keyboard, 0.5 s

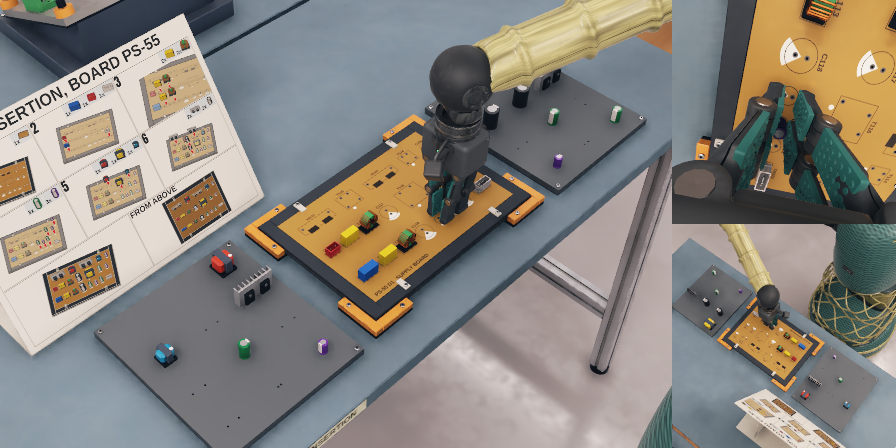R 166 1057 1048, 0 100 0, -70 0 72, 12. Camera 1102, 0 72 69, 100 0 0

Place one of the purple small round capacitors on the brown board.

> d1 z15
